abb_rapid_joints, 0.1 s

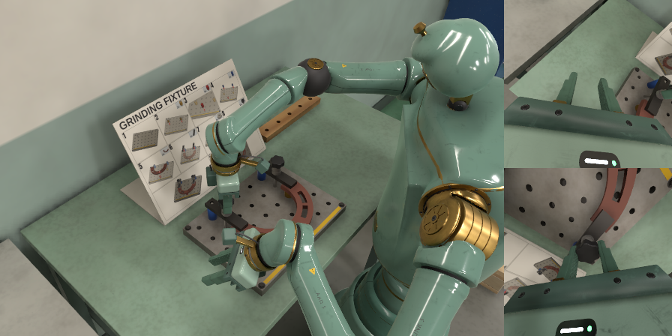R joints 102 -10 -99 54 130 -102 74, 532 84 122, 0 0 -100, -36 93 0, 35. L joints 35 59 -23 133 68 -99 -104, 508 301 157, 73 -2 -69, -3 -100 -1, 39. Torso joints 306. Base. Camera 351 804 960, 12 -71 -70, -98 -20 3
T_ROB_R: MoveAbsJ [102.5,-10.0,-98.9,53.7,130.5,-102.0,73.8], vmax, fine, tool0;
T_ROB_R: g_MoveTo 34.9;
T_ROB_L: MoveAbsJ [35.1,58.6,-23.4,133.2,68.0,-98.5,-103.7], vmax, fine, tool0;
T_ROB_L: g_MoveTo 38.6;
Set_torso [306.5];
Set_base [0.0,0.0,0.0];

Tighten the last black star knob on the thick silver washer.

T_ROB_R: MoveAbsJ [104.8,-9.6,-103.1,55.3,132.7,-97.9,99.3], vmax, fine, tool0;
T_ROB_R: g_MoveTo 0.0;
T_ROB_L: MoveAbsJ [35.2,58.6,-23.5,133.3,68.0,-98.7,-103.6], vmax, fine, tool0;
Set_base [-0.1,0.0,0.0];
